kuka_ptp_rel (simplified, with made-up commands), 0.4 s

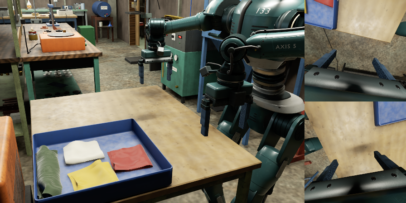R joints 68 52 -69 121 80 -101 -21, 384 -201 185, 0 -1 -100, 100 -6 0, 110. L joints 101 59 -107 112 92 -81 -42, 422 264 188, 1 0 -100, -100 8 -1, 110. Torso joints 440. Base. Camera 891 757 518, -43 -83 -37, -89 45 2

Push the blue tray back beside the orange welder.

END
